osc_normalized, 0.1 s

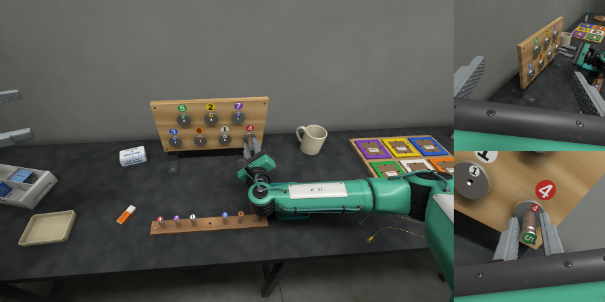R 636 -101 129, 100 3 0, 2 -73 69, 26. L 492 394 375, 58 -80 -17, -81 -55 -19, 110. Camera 135 -2 630, 69 -3 -73, -4 -100 0

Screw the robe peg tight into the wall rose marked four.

[-0.001, 0.006, 0.005, -0.329, -0.006, -0.001, 0.52, 0.000, 0.000, 0.000, 0.000, 0.000, 0.000, -1.00]
